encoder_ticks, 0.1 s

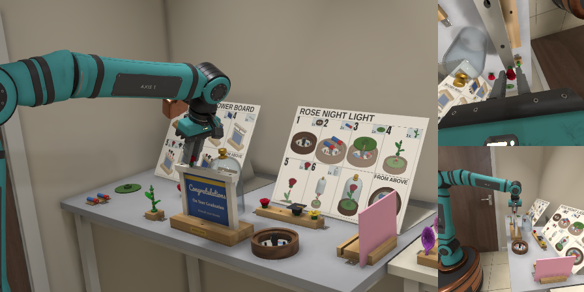R joints 4 4 97 26 81 -99, 699 49 200, 0 43 -90, -100 0 0, 21. Camera -245 -1061 595, 67 70 -25, 71 -70 -9
2096,2097,3154,2342,2971,923,21

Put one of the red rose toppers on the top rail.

2096,2098,3160,2342,2965,920,17
